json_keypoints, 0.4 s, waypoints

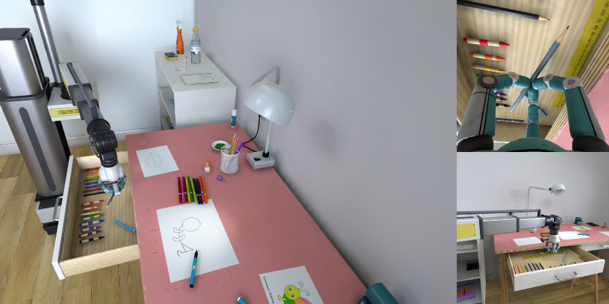R 203 -741 702, 0 -1 -100, 93 -38 0, 4, tips 0 -14 132, 6 4 133, -7 5 133. Camera 283 -1694 1510, 32 76 -56, 94 -35 6
{"arm": {"points": [203.1, -740.5, 821.6, 191.7, -736.9, 701.6, 213.6, -745.8, 701.6], "thumb": [0.0, -13.5, 132.4], "index": [6.0, 4.5, 133.0], "middle": [-6.8, 4.8, 132.5]}}

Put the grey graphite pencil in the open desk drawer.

{"arm": {"points": [203.2, -740.9, 771.6, 193.4, -737.5, 651.6, 211.9, -745.1, 651.6], "thumb": [0.0, -10.5, 130.9], "index": [1.7, 0.9, 129.5], "middle": [-3.0, 2.0, 129.4]}}
